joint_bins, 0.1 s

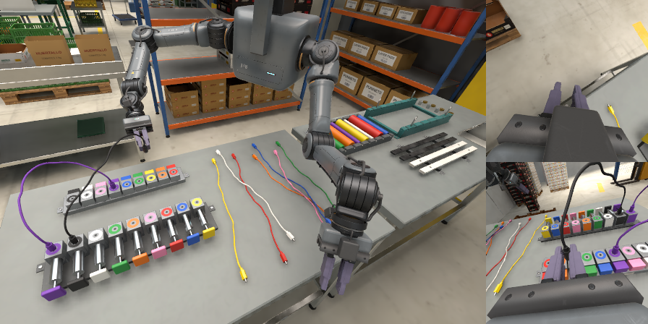R joints 78 62 -107 99 1 18 -108, 584 -176 152, 48 81 -34, 86 -51 0, 14. L joints 41 18 25 72 -27 -80 14, 684 543 168, 56 18 -81, 30 -95 0, 24. Torso joints 448. Base. Camera 980 459 678, -66 -37 -65, -53 84 7

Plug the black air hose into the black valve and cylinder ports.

128 129 128 128 128 129 128 1 128 128 128 128 128 128 128 66 128 128 128 129
